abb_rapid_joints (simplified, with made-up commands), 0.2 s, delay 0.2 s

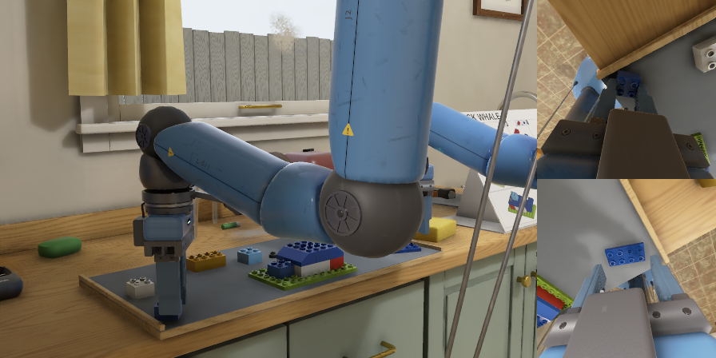R joints 3 0 110 0 -110 20, 427 -235 57, 0 0 -100, -39 -92 0, 69. L joints 9 -3 110 0 -107 41, 409 269 37, 0 0 -100, 77 -64 0, 30. Torso joints 802. Base. Camera -271 624 303, 79 -60 -14, -61 -79 -2
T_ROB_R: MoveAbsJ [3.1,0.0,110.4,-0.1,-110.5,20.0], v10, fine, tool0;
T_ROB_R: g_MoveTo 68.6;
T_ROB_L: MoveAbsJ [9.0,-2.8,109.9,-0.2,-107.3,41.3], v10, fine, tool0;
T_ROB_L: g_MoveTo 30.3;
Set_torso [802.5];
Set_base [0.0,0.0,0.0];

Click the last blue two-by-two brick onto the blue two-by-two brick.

T_ROB_R: MoveAbsJ [3.2,0.1,110.3,0.0,-110.4,19.9], v10, fine, tool0;
T_ROB_L: MoveAbsJ [-1.7,-0.3,113.8,0.0,-113.6,65.6], v300, fine, tool0;
T_ROB_L: g_MoveTo 20.3;
Set_base [0.1,-0.1,0.0];
